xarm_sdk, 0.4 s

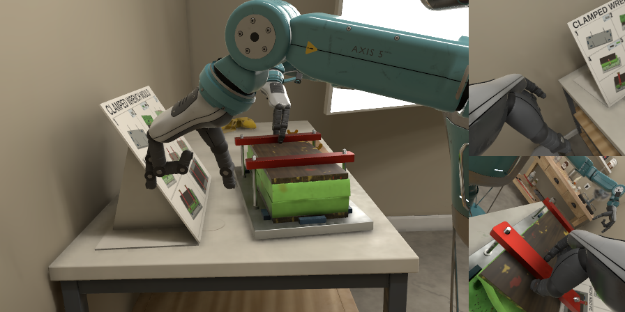R 562 -108 925, 9 4 -100, -32 95 1, 26, tips 16 19 124, 15 76 126, 7 44 69. L 610 447 977, 6 -33 -94, -99 -14 -1, 62, tips 15 5 124, 15 -99 125, 6 -43 74. Base. Camera 426 947 1136, 23 -94 -24, -97 -22 -5
right.set_servo_cartesian([562.3, -107.7, 925.2, 179.7, 5.4, -161.3])
right.set_gripper_position(234)
right.move_thumb(15.6, 18.7, 124.4)
right.move_index(15.4, 76.0, 125.7)
right.move_middle(6.6, 44.3, 69.1)
left.set_servo_cartesian([609.9, 447.2, 977.1, -179.1, -19.9, -82.0])
left.set_gripper_position(547)
left.move_thumb(15.1, 5.5, 124.3)
left.move_index(14.9, -99.2, 125.2)
left.move_middle(6.2, -43.5, 74.2)
base.move(0.0, 0.0, 0.0)

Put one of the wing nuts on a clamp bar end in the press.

right.set_servo_cartesian([562.3, -113.8, 953.4, 179.2, 5.3, -163.4])
right.set_gripper_position(163)
right.move_thumb(15.4, 24.1, 124.4)
right.move_index(14.9, 68.9, 125.7)
right.move_middle(6.6, 44.0, 73.4)
left.set_servo_cartesian([609.9, 447.3, 977.2, -179.1, -19.9, -82.0])
left.set_gripper_position(545)
left.move_thumb(15.2, 5.3, 124.6)
left.move_index(14.9, -98.8, 125.1)
left.move_middle(6.2, -43.5, 74.3)
